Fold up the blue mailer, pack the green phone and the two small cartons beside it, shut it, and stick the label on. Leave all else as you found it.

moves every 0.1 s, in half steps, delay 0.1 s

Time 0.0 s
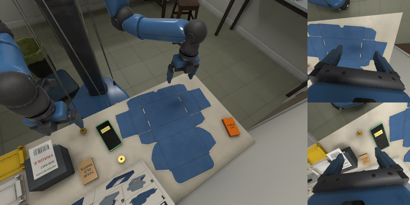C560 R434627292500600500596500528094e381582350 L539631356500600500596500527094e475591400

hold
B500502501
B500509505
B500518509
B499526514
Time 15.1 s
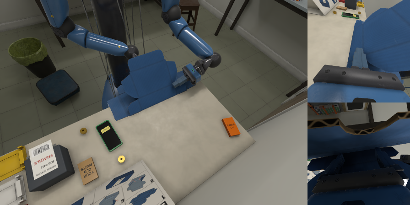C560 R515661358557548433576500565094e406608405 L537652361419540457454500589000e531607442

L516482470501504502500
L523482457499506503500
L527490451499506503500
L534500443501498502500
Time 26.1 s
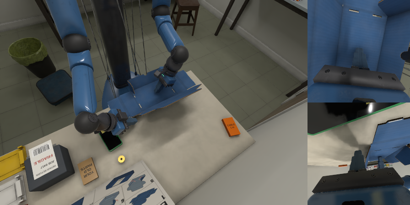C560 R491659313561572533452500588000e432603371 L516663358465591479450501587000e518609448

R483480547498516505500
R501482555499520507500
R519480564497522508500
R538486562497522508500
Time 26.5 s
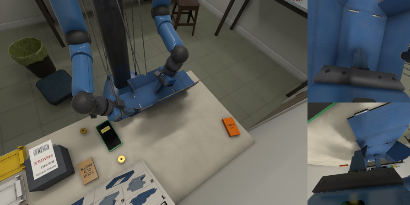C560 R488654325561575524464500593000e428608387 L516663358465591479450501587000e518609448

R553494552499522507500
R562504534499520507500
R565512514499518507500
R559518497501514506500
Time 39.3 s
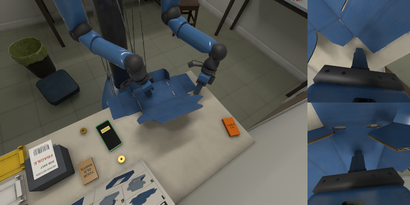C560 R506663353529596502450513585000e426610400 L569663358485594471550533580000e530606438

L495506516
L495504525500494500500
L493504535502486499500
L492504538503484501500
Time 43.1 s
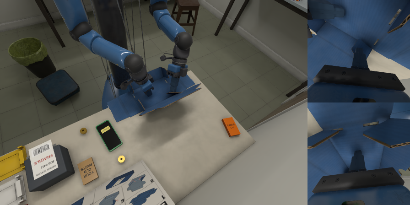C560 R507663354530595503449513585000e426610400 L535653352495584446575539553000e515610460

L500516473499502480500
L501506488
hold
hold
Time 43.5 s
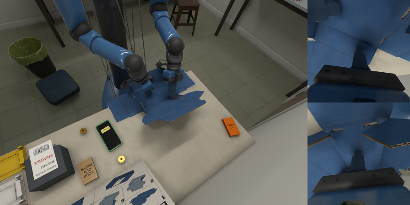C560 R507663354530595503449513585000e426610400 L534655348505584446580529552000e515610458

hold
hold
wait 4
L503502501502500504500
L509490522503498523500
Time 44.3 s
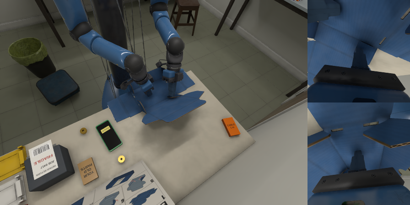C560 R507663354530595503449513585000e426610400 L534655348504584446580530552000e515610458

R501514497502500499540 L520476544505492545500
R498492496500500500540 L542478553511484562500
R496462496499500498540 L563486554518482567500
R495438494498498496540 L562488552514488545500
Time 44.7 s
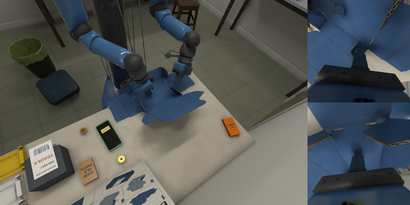C560 R506661354529596503449513585000e426610401 L541651358478584450560552561000e515610459

R491434496497498499540 L549488549
R485438496497500499540 L539492550502500499500
R479444493496500502540 L534496550501500493500
R469458482495500507540 L524506553502500481500
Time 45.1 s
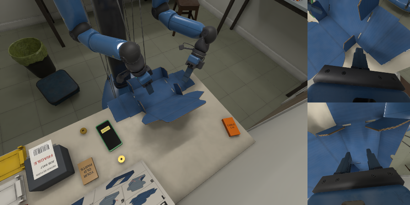C560 R504647352531595501449515585053e426610401 L552649369469582452552556564000e517610456

R459474471492502511533 L513516552502498468540
R451486469492502515500 L505522554503498461540
R447498471492502520500 L499522556503500458540
R458512474494504528500 L499520556501500457540
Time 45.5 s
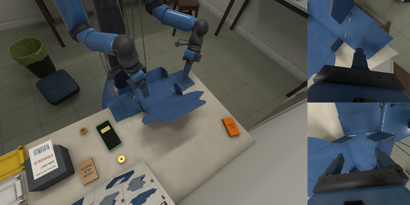C560 R494642346521598495448515584094e426610400 L554653381491588453563542566000e508609466

R471526483496504533500 L500520558501498457540
R487528491499502521500 L500520558503498456540
R496526497499500507484 L501518555503498456538
R498524501501500502500 L501518555501498457500
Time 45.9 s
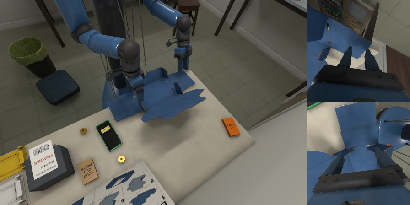C560 R489646343505600493448508585093e429609398 L554657394520587455572518567047e497605484

R497526504503500501468 L499518556502500459500
R497530504 L498518555502500459500
R499530503501500502474 L498518550503498461500
R501530506 L501528538502498468500
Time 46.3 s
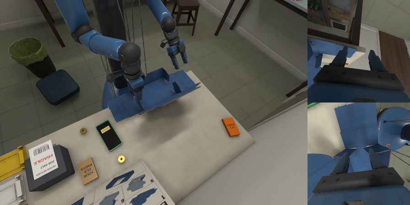C560 R489648343504600494448507585051e429609397 L553661406547577456574494567063e495597501

R501526506503500501487 L505540524500500478500
R501532506 L505552511501500488500
R504532503503500501492 L504554500
R503538505 L504536496502498499500
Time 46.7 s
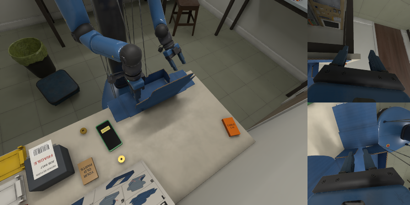C560 R490651343503600495448506585022e429609397 L554670411557570456572483567063e503595507

R504536504
R502536504
L501502497
hold
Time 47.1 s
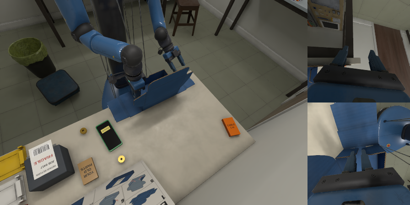C560 R490651344503600494449507586018e429609398 L554673411558569457572482567063e504596505

hold
hold
R499534498504498503500
L502500495
L502498495
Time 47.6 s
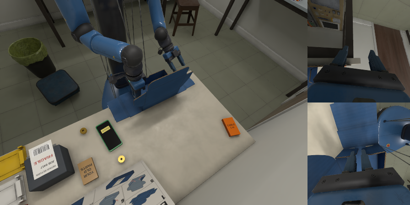C560 R491651344503600494448506585018e430609397 L554673411558570457572482568063e504596505

hold
hold
hold
L512502480
L521500465
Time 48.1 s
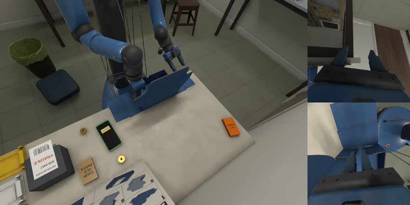C560 R491651344503600494448506585018e430609397 L554673411558570457572482568063e504596505

L521492467
L513480478
R497534499 L505454484
L498430487499502503500
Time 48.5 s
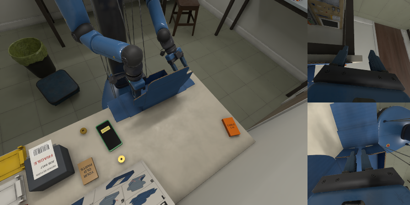C560 R491651344503600494448506585018e430609397 L558671406558570457572482568063e502599501

L485422483497506504500
L473424473496508504500
L461432462495508507500
L451442455493510508500
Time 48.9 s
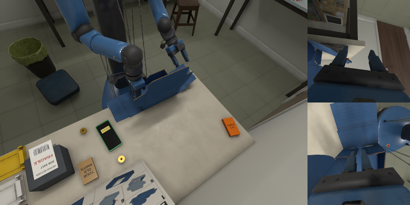C560 R491651344503600494448507585018e430609397 L555657404555570455574485566063e503596505

L440458447493514508500
L440474447494514510500
L461488463
hold
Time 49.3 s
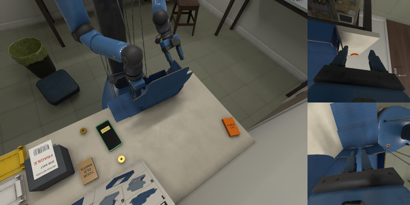C560 R491651344503600494448507585018e430609397 L543645396547571447580492559063e514597505

L498502492
hold
hold
L502502495500502500500
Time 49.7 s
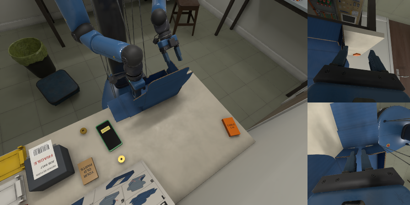C560 R491651344503600494448507585018e430609397 L540644393544571445581494558063e516598504

hold
L519510506502496499500
L552522528505490493500
L570530541512488496500
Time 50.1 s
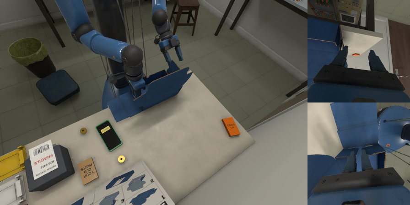C560 R491651344503600494448507585018e430609397 L543645395546570446580493559063e515597505

L567532545517490507500
L563532540521492516500
L559524524522498521500
L559514506521508523500
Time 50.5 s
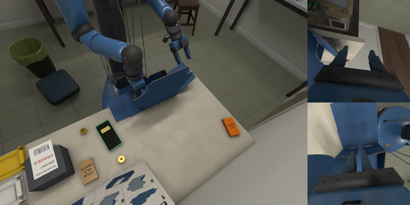C560 R491651344503600494448507585018e430609397 L557652405544580459577491564063e496597500

L559510466517526529500
L557510422511544539500
L547516393501558542500
L533522383490566538500
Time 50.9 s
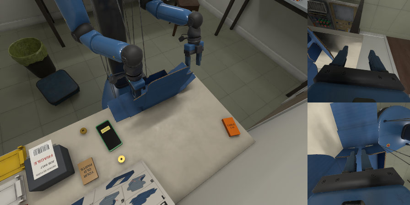C560 R491651344503600494448507585018e430609397 L570654395513591460590506543063e499607474

L505500403482550527500
L476462434479526515500
L448444450477504503500
L433442451472490494500
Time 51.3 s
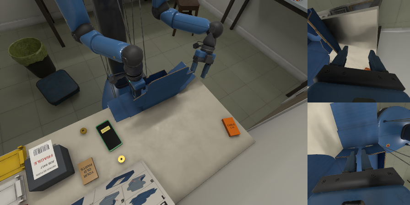C560 R491651344503600494448506585018e429609397 L569650377484584448596526511063e517610457

L428456451469480491500
L428474451468472489500
L451488464477478494500
L480496483
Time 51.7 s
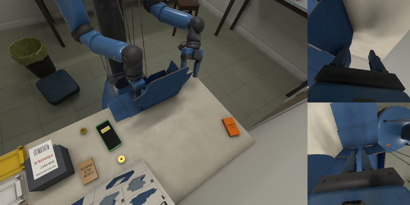C560 R491651344503600494448507585018e430609397 L553642368499571430595522521063e506609469

L498502492497498499500
hold
hold
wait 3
L499506494
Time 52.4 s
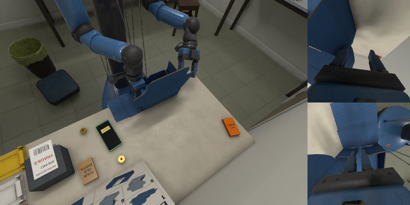C560 R491651344503600494448507585018e430609397 L552641367501569427595522522063e505608473

hold
hold
L478502478504488494500
L453502461505476488500
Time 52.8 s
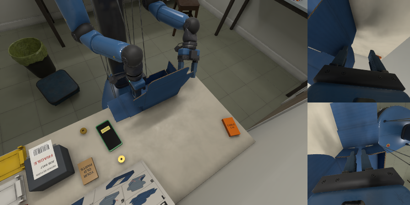C560 R491651344503600494448507585018e430609397 L552641367501569427595522522063e505608473

L444506459506474486500
L447514466506474486500
L457526477506472486500
L468532485506474486500
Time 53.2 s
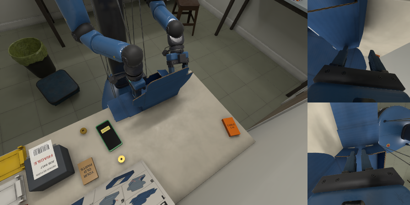C560 R491651344503600494448507585019e430609397 L541643361521571433591511541063e511608477

L479538488507484487500
L490542489506494490490
L500544496
L506542499504500498479
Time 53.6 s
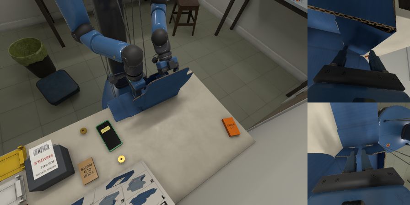C560 R491651344503600494448507585018e430609397 L536650359537570439585501552063e515609474

L512534501505502493500
L509532500508502489490
L513520500511500486500
L512512501511498486492
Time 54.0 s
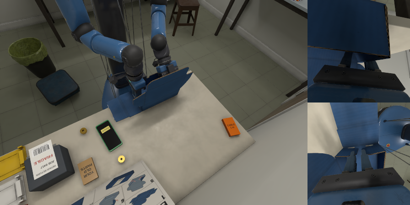C560 R491651344503600494448507585018e430609397 L538656360540570441586494551036e515609474

L512504501509498487500
L512502501508498489500
L512504501
hold
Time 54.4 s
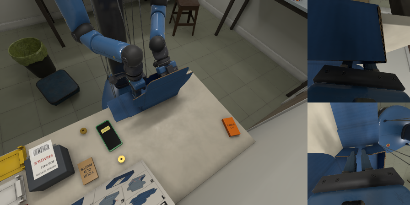C560 R491651344504600494448507585018e430609397 L539657361544569443585486550031e515609473

hold
L507504496504498496490
L507504496504498496490
L507504496505498497490
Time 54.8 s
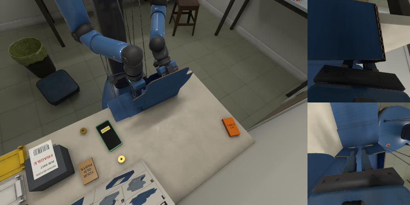C560 R491651344504600494448507585018e430609397 L540657361546569444585485550029e515609473

L507504496504498498500
L505506497504498498490
L504506496503498496490
L503506496503498496490
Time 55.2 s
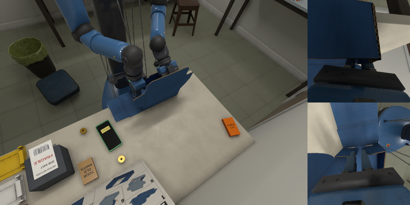C560 R491651344503600494448507585019e430609397 L540657362546570444585484550021e515609473

L502506495504498498491
L502506495504496498492
L502506495504496496492
hold
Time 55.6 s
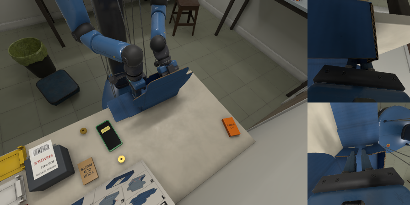C560 R491651344503600494448507585019e430609397 L540657362545570444585486550016e515609473

hold
hold
hold
hold
R488494495495510494500 L504506494505496493508
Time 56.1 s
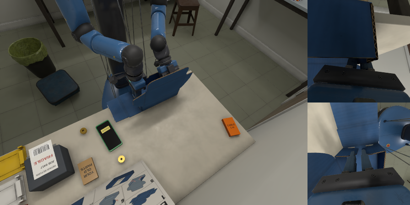C560 R491651344503600494448507585019e430609397 L540657362544570444585486550016e515609474

R479458490485524483500 L504508494
R463456485482546473500 L503520496
R448470486485566465500 L503532501
R441482485486574462500 L502540504506498495508
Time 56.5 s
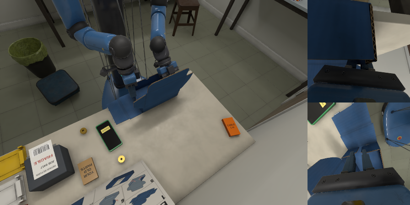C560 R485644342515597481474522594022e422610403 L540657360546569444585485551018e515609473

R440486483487576464540 L502544504505500497508
R436500485487574464500
R430516490486574462500 L504534503505498497508
R421544504485574461500
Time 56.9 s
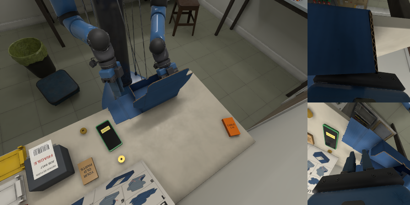C560 R470642339525588460535531588022e408607421 L540660361545571446585485550020e515609472

R412566517484572463500 L505528502499498494500
R415570523484564468500
R423566521485558470500
R437576514487548475500
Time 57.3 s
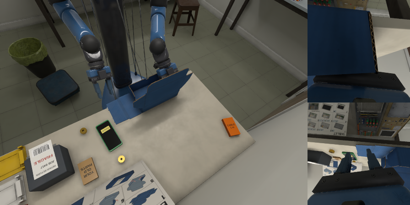C560 R452655344520575438581523554054e395597441 L540660361545571446585484550019e515609471

R462598505491534487500
R482590500493522495500
R494548496
hold
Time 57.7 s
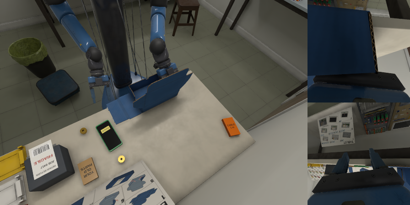C560 R444673345512569429593518533062e390595440 L540660361545572446585484550019e515609471

hold
hold
R512500471 L503514501492498502490
R520498447501498502500 L502502499487498511500
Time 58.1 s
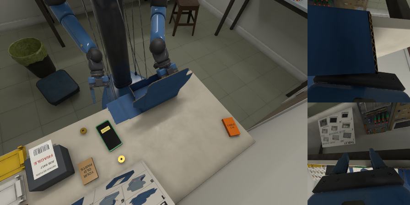C560 R444673345512569429593518532062e390596440 L540660361544572446585485550019e515609471

R519490453 L503500496485498514500
R512478476502498499500 L503498496485500514483
R508454489501496497500 L503500501490500507500
R507434496504492494500 L503500501
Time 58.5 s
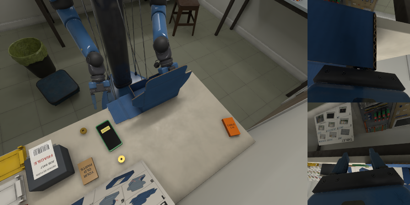C560 R448670336513570429592517534062e398599438 L539659360536572441586500552014e514609474

R517426503509484491500
R530426507512476487500
R547432512516466483500
R561438519519458479500
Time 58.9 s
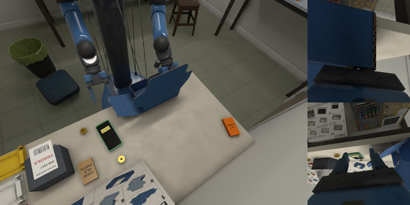C560 R453654338528573438588507548062e402597445 L540659361537571440585500553013e514608475

R578444526524452477500
R589452529531446478500
R578464503526452485500
R558480469516468492500
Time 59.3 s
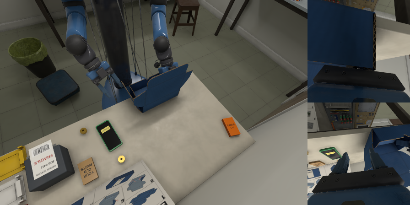C560 R469642343557576468564483575062e411601440 L540659361537571440585500552013e514608475

R547494443506486495500
R546502432499500494500 L499502498497502499500
R545508433493514490500
R538510438491522487500
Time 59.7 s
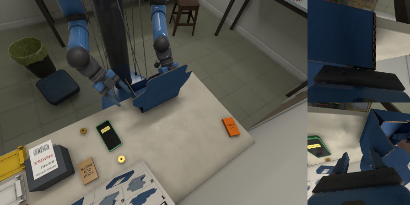C560 R480640330563573475557478579062e417608421 L540659361536572441585500552013e514608475

R523506461493516490500
hold
hold
hold
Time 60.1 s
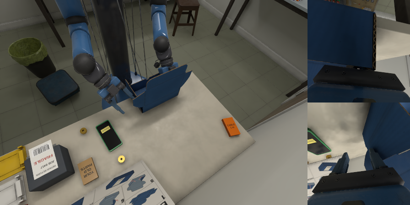C560 R484642324565569466563478575062e417609417 L540659361537572441585500552013e514608475

hold
hold
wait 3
R528500515498514505500
R556500530494526510500
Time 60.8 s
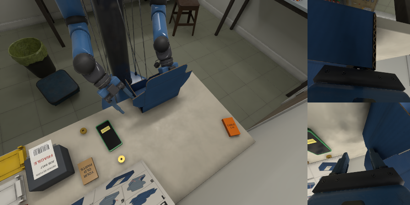C560 R485642324563569465564478574062e417609417 L540659361536572440585500552013e514608475

R559506537488528513500
R547514537488526513500
R537522533488526513500
R526530525488524513500
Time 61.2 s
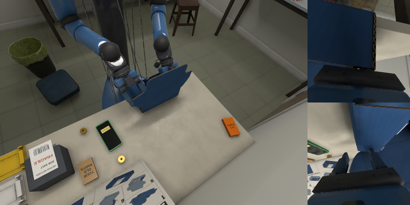C560 R496644332547571448580491560062e410608416 L540659361536572441585500552013e514608475

R516536514492516511500
R507540505495506507491
R500542500
R494538496499500503479
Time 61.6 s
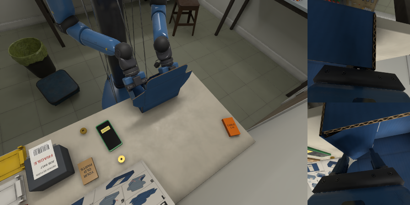C560 R499651335537570439585500552062e409608412 L540659361536572441585500552013e514608475

R488532495497500508500
R487524493494500514472
R487512491490500516500
R487504491490500516488
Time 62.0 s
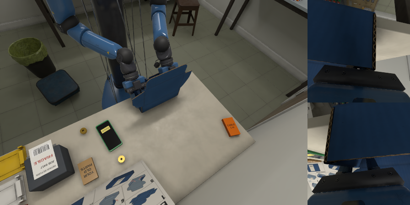C560 R497657333532570437585508552035e409609411 L539659360536572440586500551013e514608475

R489500492493500513500
R487502491495500512500
R489502492495502512500
R493502495497502508490
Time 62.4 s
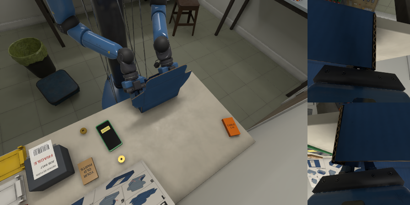C560 R495657332529569434584515552029e409609411 L539659360536572440586500551013e514608475

R496502496498502505490
R498504496497502504490
R499502498497502504490
R500504500497500504492
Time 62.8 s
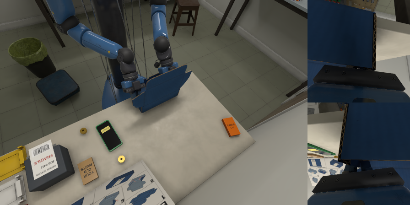C560 R494657332528569434584516552017e410609411 L539659361536572441586500552013e514608475

R502504499498500505492
R501504497498502505492
hold
L502500499
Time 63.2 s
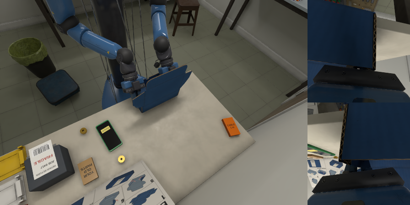C560 R495657332529570435584514552016e409609411 L539659361536572441586500552013e514608475

R499506498495502507508
R499518498
R499530498
R499540498
R497544499495504507508
